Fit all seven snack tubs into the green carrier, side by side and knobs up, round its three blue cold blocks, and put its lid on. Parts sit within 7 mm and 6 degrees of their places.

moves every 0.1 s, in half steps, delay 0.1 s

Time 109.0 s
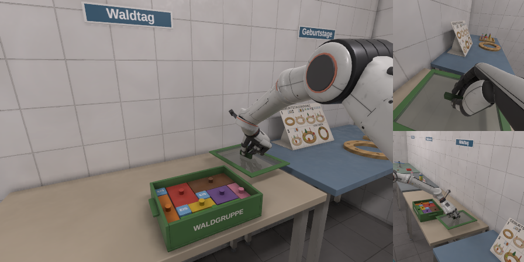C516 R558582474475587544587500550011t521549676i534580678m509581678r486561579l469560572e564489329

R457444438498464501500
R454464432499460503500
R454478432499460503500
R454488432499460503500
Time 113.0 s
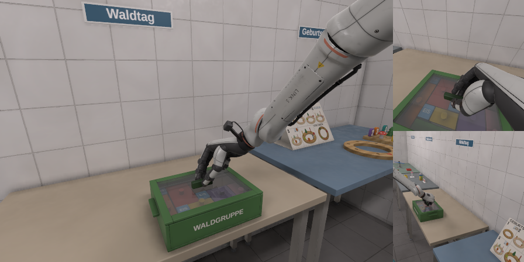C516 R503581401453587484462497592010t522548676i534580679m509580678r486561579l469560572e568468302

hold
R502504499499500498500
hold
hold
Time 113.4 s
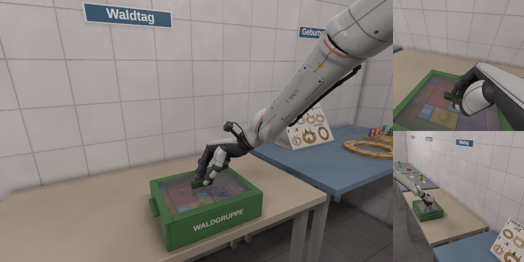C516 R503581401453587483462497592010t522548676i534580679m509580678r486561579l469560572e568468302

R501504497t503517495i498491497m499492496
Rt501506499i499497499m500497499
R501502497t500499500i500501500m500501500
Rt500499500i500501500m500501500
Rt500499500i500502500m500502500
R503498497t500498500i500502500m500503500
R503486497t500495499i500507499m500507500r500499502l500499502
R501470497t500490499i499513499m500513500l501496504
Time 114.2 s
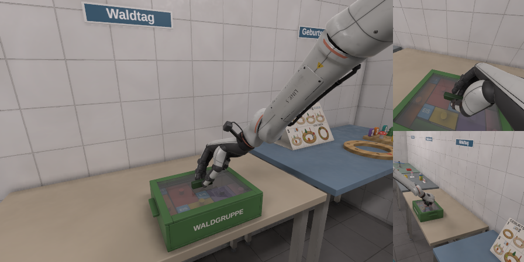C516 R503581401453587483462497592017t522545677i534583679m510584678r486561579l468560572e568468301

R501446497t500486500i499516500m500515500r500497508l502495506
R503426497t500484500i500517500m500516500r500498505l501499505
R505412491t500483500i500516500m499516500r500496506l501500504
R509406481t500483500i500516499m499516500r500497505l501500502
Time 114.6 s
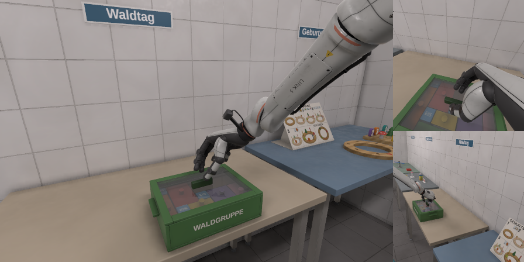C516 R503569400453587484462497593054t522528676i534603678m510603678r486558586l469556579e569464293

R519412462t500483500i500517500m500517500l500500502
R528426447t500483500i500517500m500517500r500500503l500500502
R532448441t500483500i500517500m500517500r500501502l500500502
R531470439t500483500i500515500m500516500r500501502l501500502
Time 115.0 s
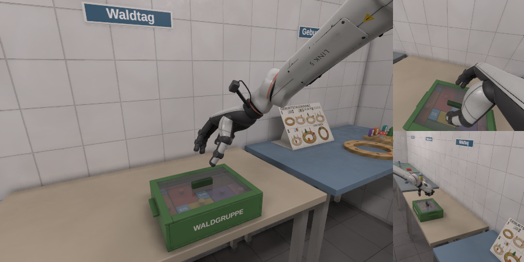C516 R508552392453587484463496593099t522506676i534626678m509626678r486555592l469556581e573460277

R523488451t500484499i500515500m500516500r500501502l501500502
R517496467t500488499i500514499m500515500r500501501l501500502
R508500484t500493499
Ri500504499
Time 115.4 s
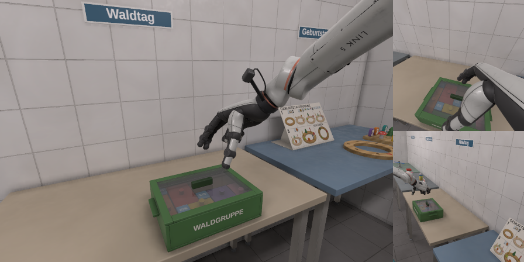C516 R512549383453587484463497593136t521485675i534647677m509647678r486557594l470556584e575459270

R502500499
hold
hold
hold
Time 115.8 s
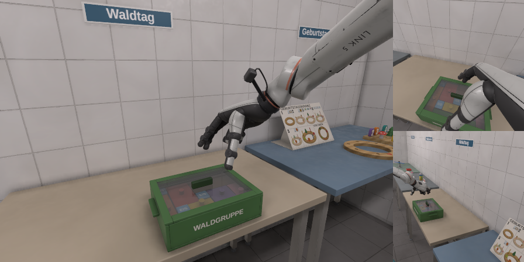C516 R512549383453587483462497592136t521484675i534649677m509649678r486557594l470556584e575459270

hold
hold
hold
hold
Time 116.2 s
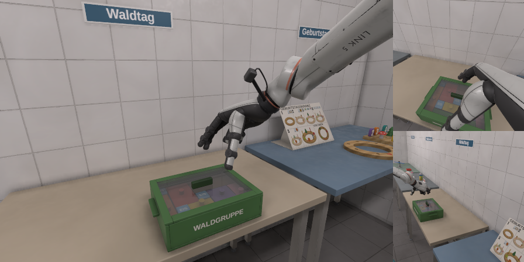C516 R512549383453587483462497592136t521484675i534649677m509649678r486557594l470556584e575459270

hold
hold
hold
hold
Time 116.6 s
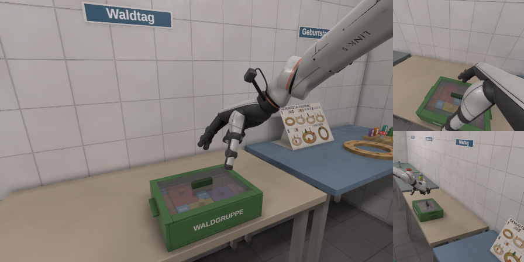C516 R512549383453587483462497592136t521484675i534649677m509649678r486557594l470556584e575459270

done
